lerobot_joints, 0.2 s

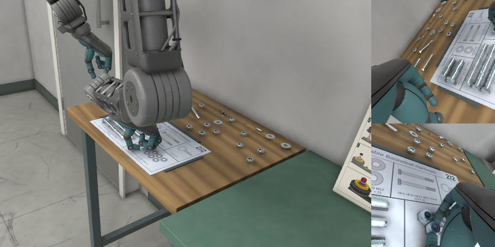R joints -3 24 -81 99 -34 -90 115, 173 -59 -1, 0 0 -100, 88 -48 0, 7, tips 18 31 106, 18 61 108, 6 45 63, -10 43 56. L joints -11 83 -63 137 -17 -37 69, 182 246 129, -8 5 -100, -84 54 10, 4, tips 15 -33 124, 16 -61 126, 6 -44 74, -10 -40 66. Torso joints 531. Base. Camera -296 -847 568, 55 70 -46, 80 -59 5
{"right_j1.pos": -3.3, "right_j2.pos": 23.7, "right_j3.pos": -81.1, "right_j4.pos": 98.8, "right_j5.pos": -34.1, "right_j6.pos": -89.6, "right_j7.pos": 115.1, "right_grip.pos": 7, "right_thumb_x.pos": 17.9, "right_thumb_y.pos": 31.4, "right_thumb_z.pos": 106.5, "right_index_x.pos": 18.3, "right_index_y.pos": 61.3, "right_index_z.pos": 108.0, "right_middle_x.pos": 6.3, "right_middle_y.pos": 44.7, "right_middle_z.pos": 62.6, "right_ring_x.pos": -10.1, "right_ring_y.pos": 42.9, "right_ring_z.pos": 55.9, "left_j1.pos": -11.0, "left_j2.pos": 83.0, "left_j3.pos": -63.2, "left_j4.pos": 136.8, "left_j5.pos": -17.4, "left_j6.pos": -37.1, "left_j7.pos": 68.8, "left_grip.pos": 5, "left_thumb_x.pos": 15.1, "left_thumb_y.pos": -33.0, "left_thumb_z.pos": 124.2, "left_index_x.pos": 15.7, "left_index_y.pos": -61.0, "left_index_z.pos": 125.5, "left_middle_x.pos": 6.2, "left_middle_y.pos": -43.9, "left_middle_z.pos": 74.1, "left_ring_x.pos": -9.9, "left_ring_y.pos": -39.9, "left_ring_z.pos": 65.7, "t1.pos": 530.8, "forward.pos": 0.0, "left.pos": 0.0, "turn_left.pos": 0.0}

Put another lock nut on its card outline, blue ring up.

{"right_j1.pos": -3.4, "right_j2.pos": 23.8, "right_j3.pos": -81.1, "right_j4.pos": 99.2, "right_j5.pos": -34.1, "right_j6.pos": -89.8, "right_j7.pos": 114.9, "right_grip.pos": 9, "right_thumb_x.pos": 17.9, "right_thumb_y.pos": 29.4, "right_thumb_z.pos": 106.4, "right_index_x.pos": 18.3, "right_index_y.pos": 63.3, "right_index_z.pos": 108.0, "right_middle_x.pos": 6.4, "right_middle_y.pos": 44.7, "right_middle_z.pos": 62.5, "right_ring_x.pos": -10.1, "right_ring_y.pos": 42.1, "right_ring_z.pos": 56.5, "left_j1.pos": -11.0, "left_j2.pos": 83.0, "left_j3.pos": -63.2, "left_j4.pos": 136.8, "left_j5.pos": -17.4, "left_j6.pos": -37.1, "left_j7.pos": 68.8, "left_grip.pos": 5, "left_thumb_x.pos": 15.3, "left_thumb_y.pos": -33.2, "left_thumb_z.pos": 124.3, "left_index_x.pos": 15.6, "left_index_y.pos": -60.2, "left_index_z.pos": 125.5, "left_middle_x.pos": 6.1, "left_middle_y.pos": -44.0, "left_middle_z.pos": 74.1, "left_ring_x.pos": -9.9, "left_ring_y.pos": -40.5, "left_ring_z.pos": 65.1, "t1.pos": 530.8, "forward.pos": 0.0, "left.pos": -0.1, "turn_left.pos": 0.0}
